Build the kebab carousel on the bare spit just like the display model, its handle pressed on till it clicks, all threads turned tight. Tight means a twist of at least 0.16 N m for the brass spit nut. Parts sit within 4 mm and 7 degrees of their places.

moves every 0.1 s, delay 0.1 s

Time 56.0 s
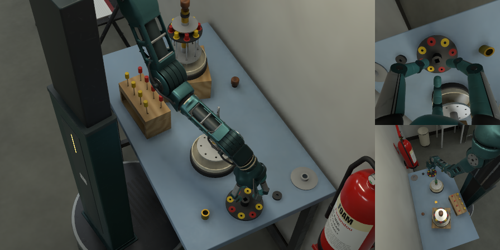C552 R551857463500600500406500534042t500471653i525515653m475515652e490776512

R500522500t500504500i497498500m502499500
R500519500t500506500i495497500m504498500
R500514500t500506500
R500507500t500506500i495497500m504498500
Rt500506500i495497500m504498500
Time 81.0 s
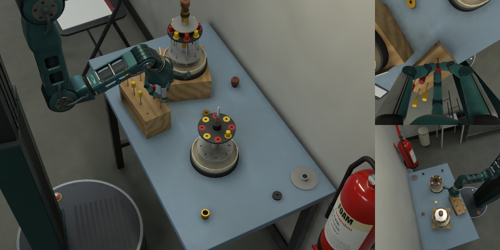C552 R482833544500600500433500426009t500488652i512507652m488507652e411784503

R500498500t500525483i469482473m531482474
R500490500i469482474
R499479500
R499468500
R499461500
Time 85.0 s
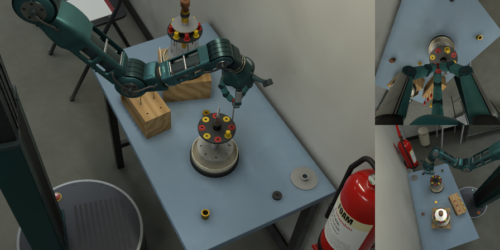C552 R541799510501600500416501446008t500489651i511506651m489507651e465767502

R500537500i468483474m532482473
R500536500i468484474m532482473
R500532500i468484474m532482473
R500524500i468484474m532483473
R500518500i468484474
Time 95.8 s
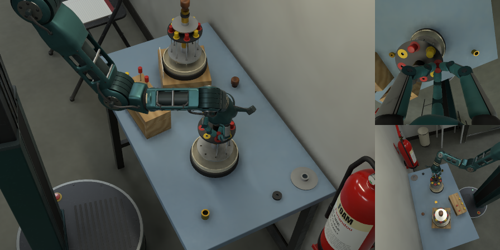C552 R529824498501600501445501417008t500488652i511507652m490506652e454774496

Rt500499500i501500500m499500500
Rt500499500
Rt500499500i501501500m499501500
Rt500498499i501501499m499501499
Rt500497499i502501499m498501499
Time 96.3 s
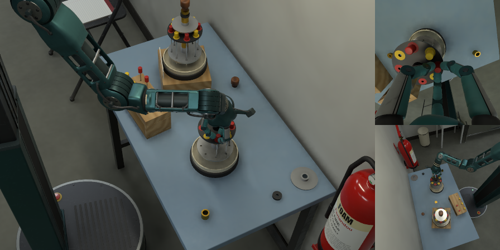C552 R529826498501600501445501417013t500485652i514508653m488507653e454774496

Rt500497499i502501499m497501499
Rt500499500i502501500m498501500
Rt500499501m498501501
hold
hold
Rt500499500
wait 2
R500490500t500498500i502501500m498501500
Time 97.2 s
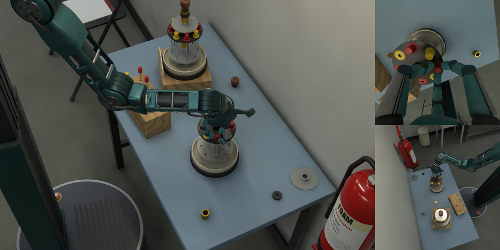C552 R529827498501600501445501417020t500481652i516509652m484509652e454774496

R499478498
R498467492501501499500m498501500
R493461488502502499500t500499500
R481459496503501499500
R469463509
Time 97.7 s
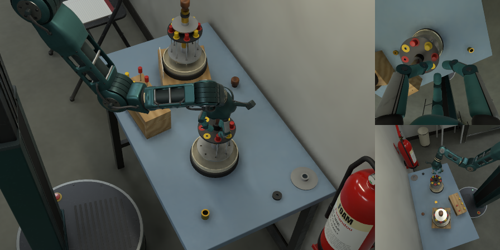C552 R527812495503600502444504418024t500479652i518510652m482510652e454774494

R460477526501498500500
R456491540499498501500
R455503546
R456508546
R455511544500501501500
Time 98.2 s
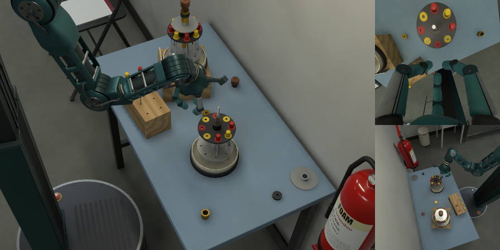C552 R506804511503600502445504417025t500479652i518510652m482510652e440780500

R455512542
R454512541500501501500
R454513541
R454514541500500501500
R455514539499499501500
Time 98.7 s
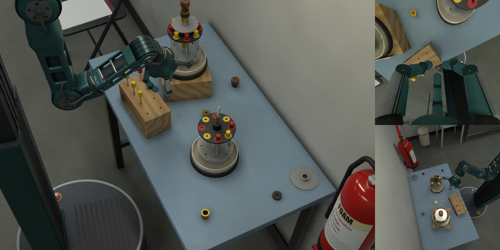C552 R482811533502600501444502417025t500479652i518510652m482510652e416784505

R460515534
R467516528500499502500
R477517519500499502500
R486515512
R494510505
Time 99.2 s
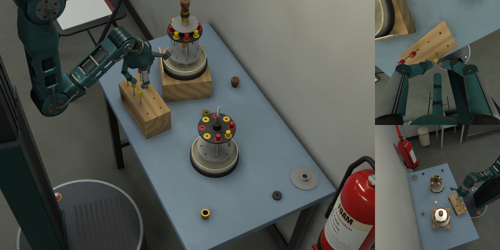C552 R465819548500600499445500416025t500479652i518510652m482510652e405784498

hold
R500500500
hold
R500502500
R500510500
R500519500
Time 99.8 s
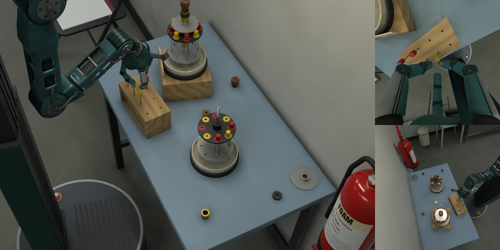C552 R464821549500600500445500416025t500479652i518510652m482510652e404784497

R500523500
R500522500t500502500i498499500m502499500
R500518500t500505500i496498500m504497500
R500513500
R500507500t500505500i496498500m505497500
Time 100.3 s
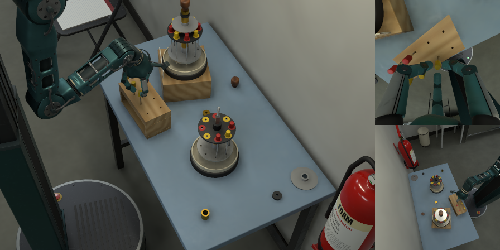C552 R464831549500600500445500416021t500481652i516509652m484509653e402783495

Rt500505500i496498500m505497500
Ri496498500m505497500
Rt500501500i499499500m502499499
Rt500510494i486492491m514492490
Rt500520488i474485481m526485480
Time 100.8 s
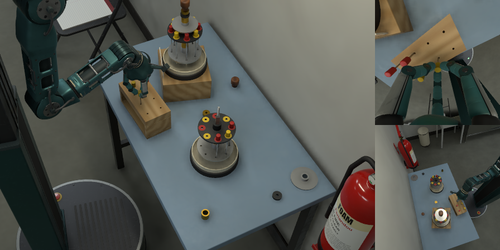C552 R464833549500600500445500416012t500486653i513508653m488507654e402783495

Rt500527482i467481472m533481472
Ri468482473m531482473
R500498500t500525484m531482474
R500489500i469482474
R500478499
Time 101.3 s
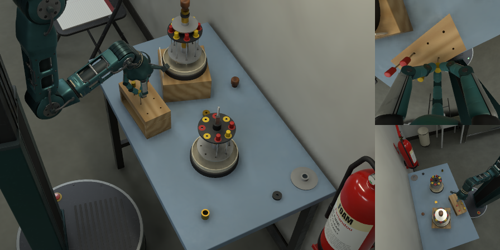C552 R464833549500600500445500416008t500488651i511507651m490506651e402783495

R500466499
R500457499
R501453499
R505454497500501501500
R522459491500504501500
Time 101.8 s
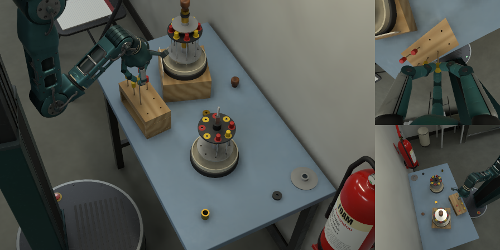C552 R464815549501600500445500416008t500488651i512507651m490506651e405784498

R540467485501508500500
R552475481501511500500
R558482478501512501500
R560484477501513501500
R559484477501514500500
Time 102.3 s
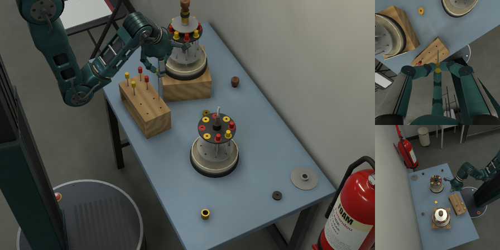C552 R484799541500600502433502425008t500488651i512507651m490506651e425784508

R559484477500514499500
R559485477499513499500
R558485477498513499500
R557486476498513499500
R552488478499512499500
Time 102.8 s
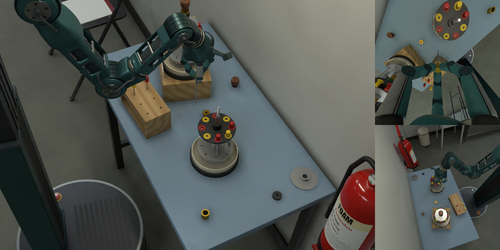C552 R515791528500600502417501444008t500488651i512507651m490506651e451776509

R545492480499511499500
R532499485499508499500
R520504491500505498500
R509505496500502498500
hold
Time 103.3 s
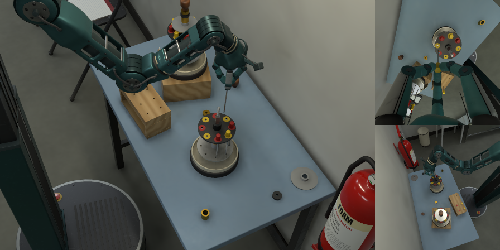C552 R535788519500600502409501458008t500488651i512507651m490506651e465768507

hold
R500500501
hold
R500503501499500500500
R500506501499500499500
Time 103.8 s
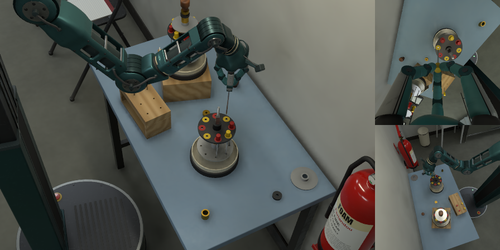C552 R536789518502600501409502459008t500488651i512507651m490506651e464768507

R500508501499500499500
R500508500
R500508500
R500509500
R500510500i469481473m531483475
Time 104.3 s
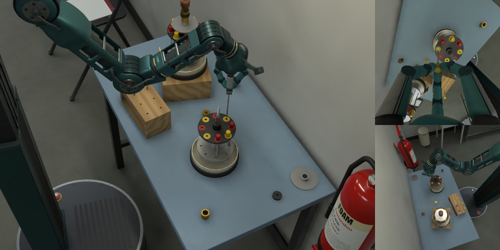C552 R536793519502600500409502459008t500488651i512507651m490506651e462769507

R500512500
R500518500
R500524500
R500531500
R500536500
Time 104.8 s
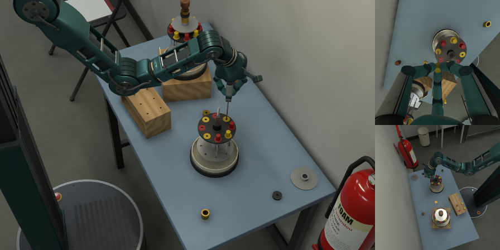C552 R536802519502600500409502459008t500488651i511507651m490506651e459771507

R500536500
R500533500
R500525499
R500519499
R500516500
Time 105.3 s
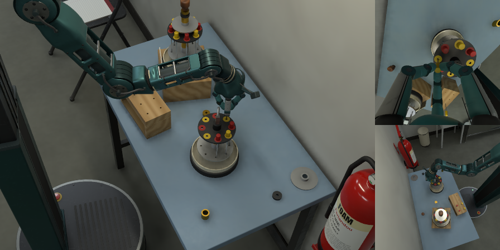C552 R536819518502600500409502459008t500488651i511507651m490506651e455774507

R500515500
R500515500
R500514500t500519488i475485481m524487482
Rt500507497i491494495m509495495
Rt500499500i501500500m499500500
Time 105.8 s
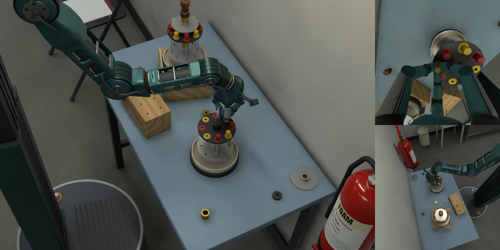C552 R537826518502600500409502459008t500488651i512507651m490506651e454775507

Rt500499500
Rt500498500i501501500m499501500
R500501500t500498499i501501499m499501499
hold
Rm499501500
hold
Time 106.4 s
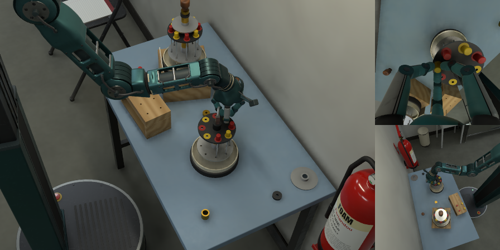C552 R536827518502600500409502459015t500484651i514508651m487507651e453775507

Rt500500501i500500501m498501501
Rt500499501i501501501
Rt500498501m498501501
hold
R500498500t500496500i503502500m497502500
R500490501t500497500
R500482503500498500500
R499478513501492502500
